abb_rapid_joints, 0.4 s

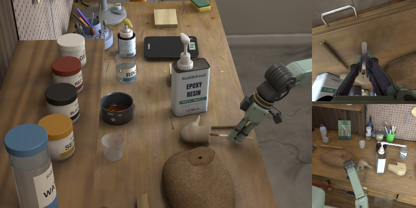R joints 99 94 -70 130 -90 82 -132, 621 -209 932, 44 -4 -90, 25 96 8, 8. Torso joints 611. Base. Camera 952 1031 1980, -5 -80 -59, -100 7 0
MoveAbsJ [99.4,93.6,-70.3,129.7,-90.3,81.6,-132.2], vmax, fine, tool0;
g_MoveTo 8.1;
Set_torso [611.0];
Set_base [0.0,0.0,0.0];

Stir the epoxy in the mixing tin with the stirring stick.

MoveAbsJ [98.4,94.0,-70.3,128.5,-90.2,81.7,-132.3], vmax, fine, tool0;
g_MoveTo 0.0;
Set_base [0.1,0.0,0.0];
